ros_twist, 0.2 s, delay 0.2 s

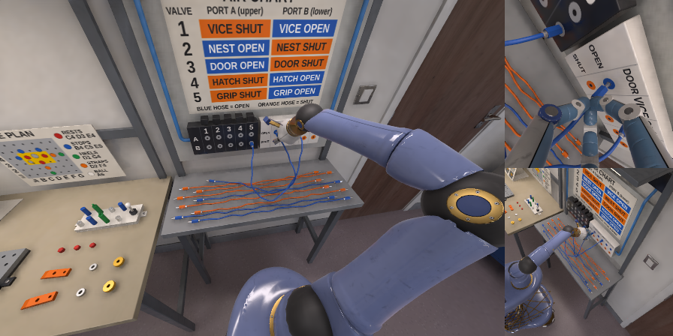R 604 -84 252, 74 3 -67, 38 -84 38, 1, tips 0 -6 147, 7 5 147, -7 7 148. Base. Head -10 41. Camera 23 136 617, 74 -13 -66, -18 -98 0

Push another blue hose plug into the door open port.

twist: {linear: {x: 0.000, y: 0.000, z: 0.000}, angular: {x: 0.00, y: 0.00, z: 0.00}}
gripper: {position: 0.001}
thumb: {thumb_x: 0.000, thumb_y: 0.000, thumb_z: 0.000}
index: {index_x: 0.000, index_y: 0.000, index_z: 0.000}
middle: {middle_x: 0.000, middle_y: 0.000, middle_z: 0.000}
cmd_vel: {linear: {x: 0.000, y: 0.000}, angular: {z: 0.00}}
head: {pan: 0.00, tilt: 0.00}
